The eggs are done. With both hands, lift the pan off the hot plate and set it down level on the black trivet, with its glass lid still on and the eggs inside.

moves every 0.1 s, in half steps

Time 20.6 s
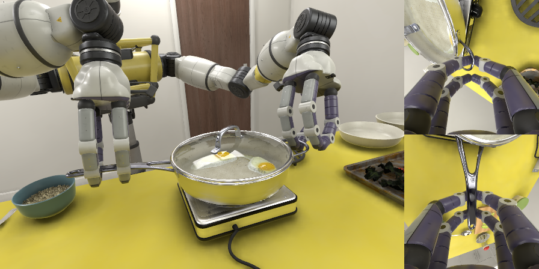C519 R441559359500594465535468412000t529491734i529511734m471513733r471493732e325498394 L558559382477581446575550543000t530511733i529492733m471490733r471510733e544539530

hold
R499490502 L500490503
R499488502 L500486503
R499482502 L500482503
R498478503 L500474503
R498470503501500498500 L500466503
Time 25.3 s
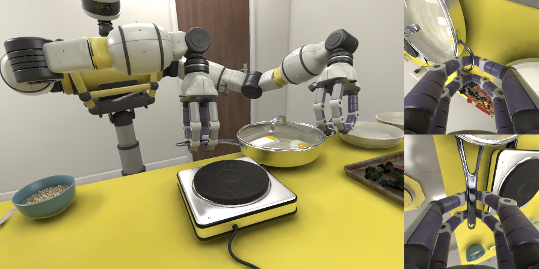C519 R490573423498594466529468410000t530491734i529511734m471513733r471493732e378497419 L608573439473581448578550538000t529511733i529492733m471490733r471510733e565549570

Li501518491
R499502502500502500500t500510495i500484493m500484494r500513495 L499502502500500500500t500489495i501514494m500516493r500484493
Rt500502499i500495498m500496499r500502500 L502502501t500496499i500505498m500506498r500494498
R499498502t500491501i500507501m500508501r500490502 L505500504t500502500i500498500m500499500r500501500
R499486504t500484500i500519501m500520501r500478502 L505488509t500506501i500495501m500497500r500503500
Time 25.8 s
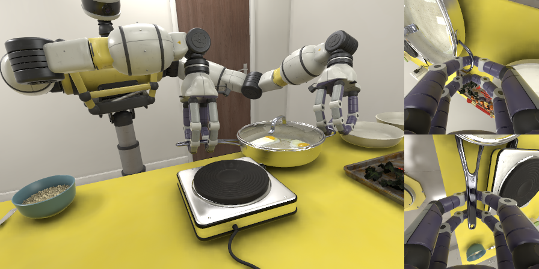C519 R489573423497594466529468410000t530488734i529512734m471514734r471491733e378497420 L608574439474581448578550538000t529510733i529493733m471489734r471511734e565550570

R500474510t500476500i500528500m500528500r500467501 L508478516t500508501i500494500m500495500r500505500
R501458518t500468500i500535500m500533501r500466501 L512462527t500512500i500487499m500491500r500509500
R499444524t500475500i500524500m500521500 L514450537t500508500i500490499m500493501r500507501
R497434530t500485500r500488500e501460511 L514442544t500518500i500479500m500483501r500517501
R493434535e500440516 L510442546t500516501i500482501m500481501r500519501
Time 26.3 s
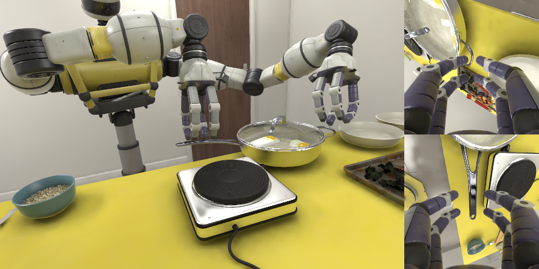C519 R489561429498594466528468410073t530451734i529549734m471549735r471451735e379491421 L611563447474581448578549538025t529526734i529476734m471479734r471521734e568545575

R492434537e501428521 L507444549t500512500
R489436540e501436521 L503446551t500504500
R487440543502500501500e496430522 L499448550
R486448540e493434522 L497454546e514480531
R488460531e498458516 L496466538e513478528
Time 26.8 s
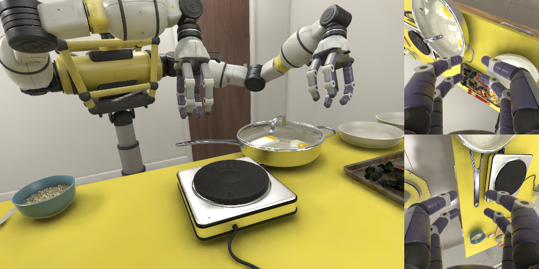C519 R486545439499594465528467410075t530450734i529550734m471550734r471450734e377472426 L611548460475581448578549539050t529538734i529462734m471463735r471537735e572541583

R491476521 L497480526e512478524
R497490508 L498490509
R499498502 L499498502
hold
hold
